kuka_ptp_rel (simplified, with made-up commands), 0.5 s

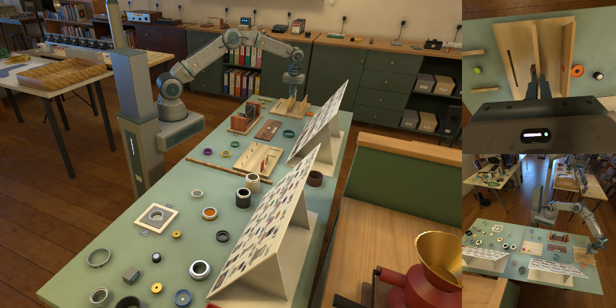R joints 30 53 -19 59 15 68 -58, 578 -427 88, 2 -4 -100, 20 -98 4, 5. Torso joints 490. Base. Camera -871 -1046 680, 68 49 -54, 59 -81 2

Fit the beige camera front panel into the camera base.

PTP_REL {A1 -2.80, A2 -17.14, A3 -3.38, A4 22.79, A5 -1.93, A6 -4.83, A7 -4.20}
GRIP(0.3)
SET_torso({t1 -1.1})
